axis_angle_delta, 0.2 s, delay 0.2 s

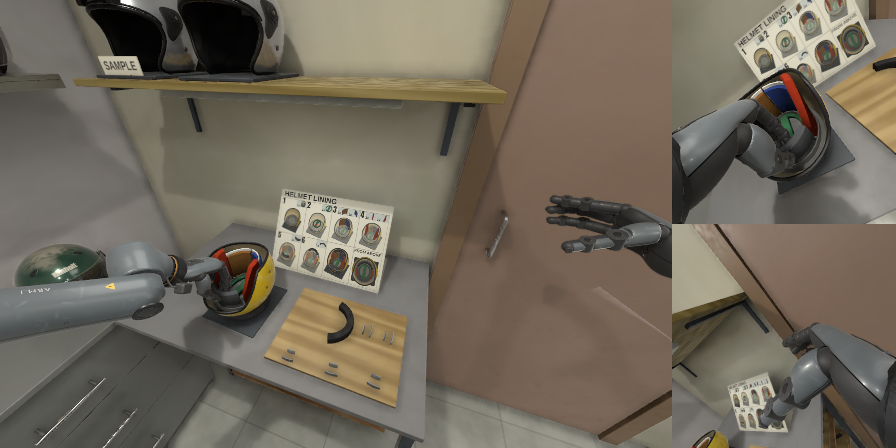R 477 -394 382, 46 86 -23, 89 -45 10, 96, tips 17 -13 122, 29 106 123, 6 107 125, -18 107 121. L 573 280 118, 2 -10 -99, -94 34 -5, 9, tips 16 -33 123, 24 -57 125, 6 -59 124, -13 -42 57. Base. Camera 139 -2 613, 83 -2 -55, -2 -100 0

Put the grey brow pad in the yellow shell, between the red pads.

right position: 0.0 0.0 0.0
left position: 0.3 -0.2 -0.7; rotation: -0.02 0.44 0.90 1.7; gripper: 0.0; thumb: 0.4 -2.2 -0.8; index: -0.1 1.4 -0.5; middle: 0.0 1.0 -0.4; ring: 0.0 -0.1 0.0
base: 0.0 0.0 0.0
